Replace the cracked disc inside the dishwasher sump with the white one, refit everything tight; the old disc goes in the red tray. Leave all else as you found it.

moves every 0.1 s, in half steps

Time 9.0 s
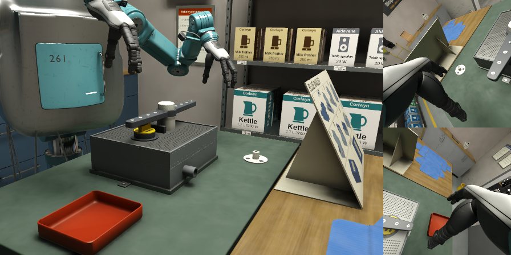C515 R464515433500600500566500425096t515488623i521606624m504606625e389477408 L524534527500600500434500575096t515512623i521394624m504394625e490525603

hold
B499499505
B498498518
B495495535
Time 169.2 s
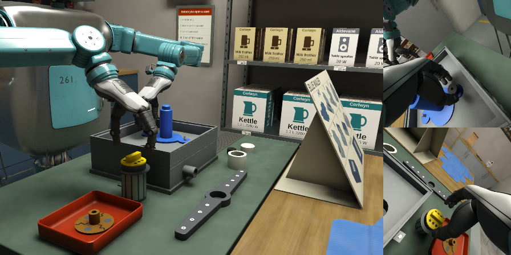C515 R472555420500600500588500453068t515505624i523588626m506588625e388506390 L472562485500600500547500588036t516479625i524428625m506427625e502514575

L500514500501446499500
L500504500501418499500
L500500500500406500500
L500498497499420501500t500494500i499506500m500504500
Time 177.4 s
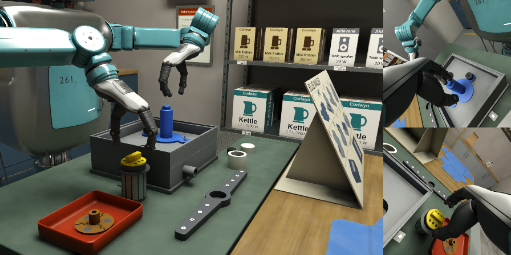C515 R472555420500600500588500453068t515505624i523588626m506588625e388506390 L493537489500600500566500575037t515479625i524427626m506427625e503501574

L602526517500462500500
L603536516501462499500
L600542516501462499500
L596550515500462497500
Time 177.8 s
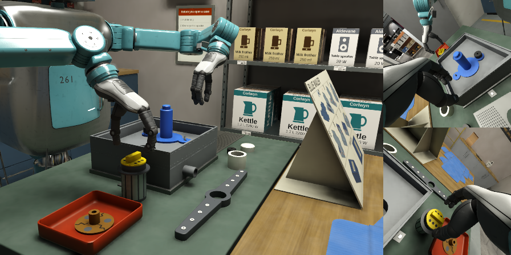C515 R472555420500600500588500453068t515505624i523588626m506588625e388506390 L514544492499600500543500590037t515479625i524427626m506427625e502504578

L589554516499462499500
L582556515499462499500e499514507
L568556512501462499500
L552554507501464499500
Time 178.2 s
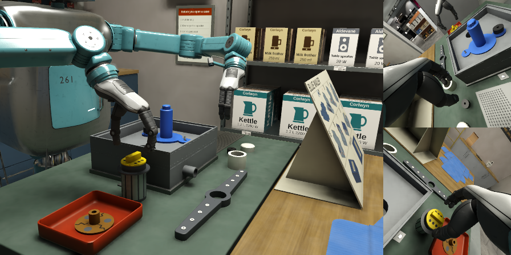C515 R472555420500600500588500453068t515505624i523588626m506588625e388506390 L531555495500600500517500599037t515479625i524427626m506427625e502508579

L533554504499466499500
L520554503499470499500
L508562503500482500500
L503566500
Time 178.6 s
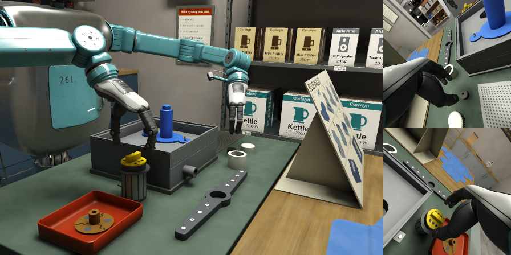C515 R472555420500600500589500453068t515505624i523588626m506588625e388506390 L536565496500600500497500600037t515479625i524427626m506427625e501512581

L499558499
L499540499
L500520500
L500506500
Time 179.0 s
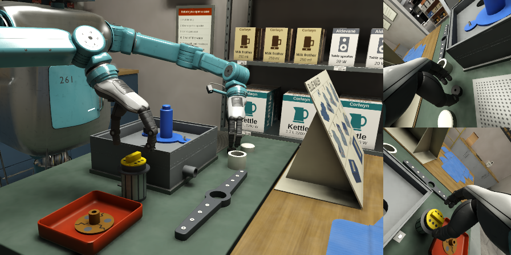C515 R472555420500600500588500453068t515505624i523588626m506588625e388506390 L536576496499600500496500600037t515479625i524427626m506427625e501517579

hold
hold
L500514500
L499528499
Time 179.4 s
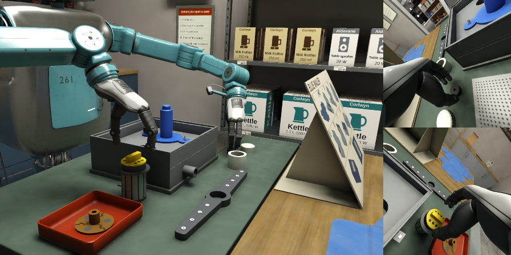C515 R472555420500600500588500453068t515505624i523588626m506588625e388506390 L536578496500600500496500600037t515479625i524427626m506427625e501517579

L497530500e499508496
L500524500e500504494
L500514500
hold
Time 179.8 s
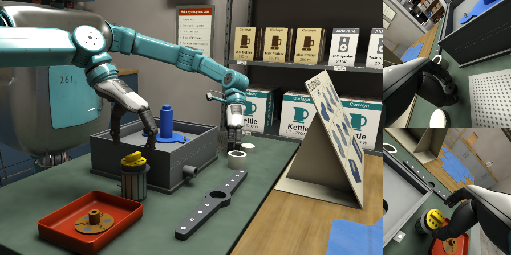C515 R472555420500600500588500453068t515505624i523588626m506588625e388506390 L536582496500600500496500600037t515479625i524427626m506427625e500519578

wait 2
Lt500494500i500506500m500505500
L500502500
Lt500495500i500507500m500505500
Lt500495500i500507500m500505500
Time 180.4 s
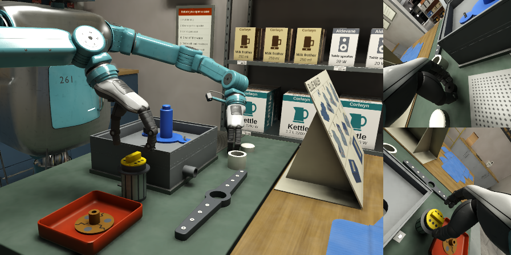C515 R472555420500600500588500453068t515505624i523588626m506588625e388506390 L536582496500600500496500600026t516474625i524433626m506432625e500519578

Lt500495500i500507500m500505500
Lt499500500i500502499m500505500
Lt500498499i499503499m500501500
Lt501492498i499505499m500502499
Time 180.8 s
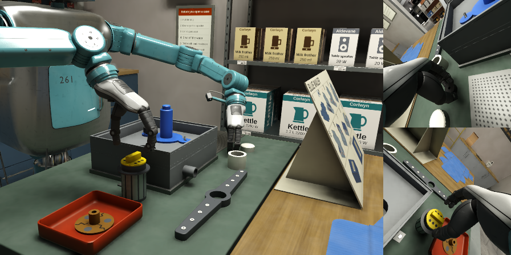C515 R472555420500600500588500453068t515505624i523588626m506588625e388506390 L536582496500600500496500600023t515474625i524437626m506436626e500519578

Lt501486496i499507498m500503498
L500498500t501484496i499508498m500505498
L500486500
L500472500i498508498m500506498
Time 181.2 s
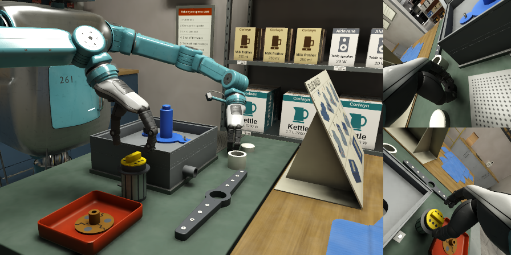C515 R472555420500600500588500453068t515505624i523588626m506588625e388506390 L536581496500600500496500600020t515471624i525437626m506436625e500519579

L500452500i498509497
L501436501
L501428501
L499428499
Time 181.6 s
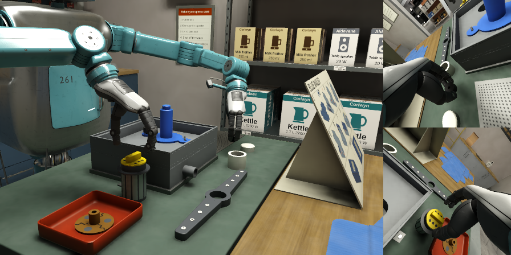C515 R472555420500600500588500453068t515505624i523588626m506588625e388506390 L536570496500600500496500600020t515471624i524437626m506436625e501514581

L492430494500502500500
L482432487500504500500e504464501
L456442470500506500500
L431454453500506500500
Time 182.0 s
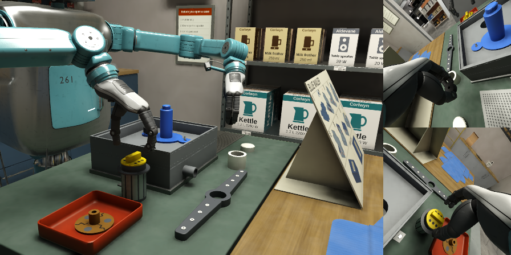C515 R472555420500600500588500453068t515505624i523588626m506588625e388506390 L533557494500600500498500600020t515471624i524437626m506436625e502507581

L415472443500506500500
L411482439500506500500
L410494437500508500500e504488462
L411504439499508501500e503490458
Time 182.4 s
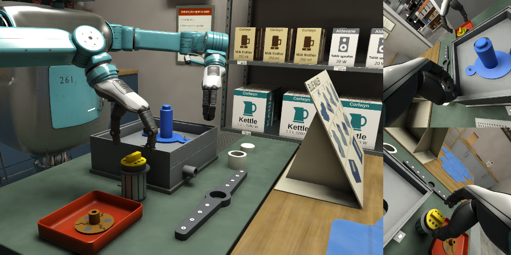C515 R472555420500600500588500453068t515505624i523588626m506588625e388506390 L514552480501600500504500600020t515471624i524437626m506436625e503504575

L420520444500506503500
L431532453500506500500
L456536470500506500500t503486496
L482532487
